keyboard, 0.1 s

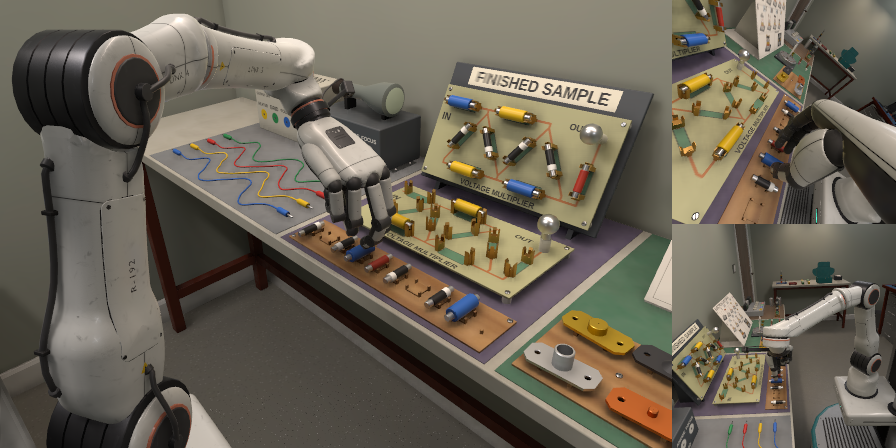R 19 439 754, 3 100 -3, 64 -4 -77, 26, tips 21 43 177, 34 90 178, 9 90 178, -14 57 93, -31 56 84. Base. Camera 483, -3 49 87, 100 5 0

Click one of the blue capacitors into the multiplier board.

> x1
